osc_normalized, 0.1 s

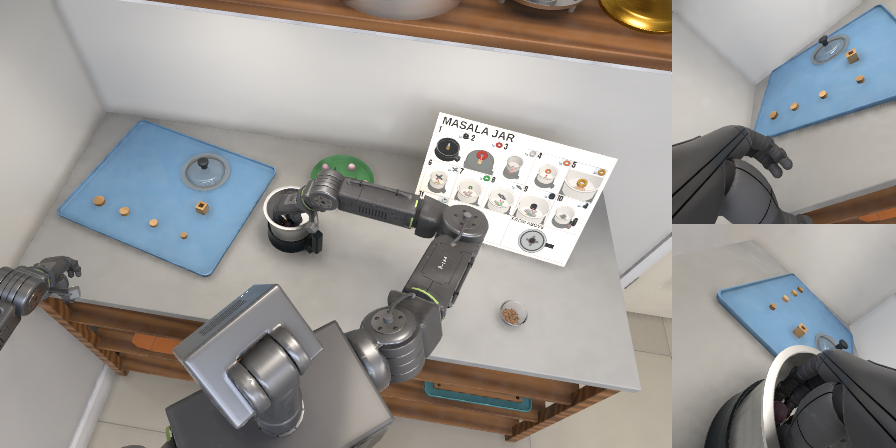R 510 -229 71, 0 0 -100, 76 64 0, 14, tips 12 24 104, 20 53 105, 6 48 105, -9 36 47, -18 35 43. L 544 253 140, 0 0 -100, -94 33 1, 44, tips 13 -11 105, 20 -68 105, 5 -68 105, -8 -34 55, -18 -33 50. Base. Camera -97 34 1082, 46 -31 -83, -49 -87 5

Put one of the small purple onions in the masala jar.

[0.003, 0.000, 0.090, 0.000, 0.000, 0.000, 0.58, 0.000, -0.007, 0.000, 0.003, 0.015, 0.001, 0.000, 0.012, 0.001, 0.000, 0.000, 0.000, 0.000, 0.000, 0.000, 0.000, 0.000, 0.000, 0.000, 0.000, 0.000, -0.11, 0.000, 0.000, 0.000, 0.000, 0.000, 0.000, 0.000, 0.000, 0.000, 0.000, 0.000, 0.000, 0.000, 0.000, 0.000, 0.000, 0.000, 0.000]
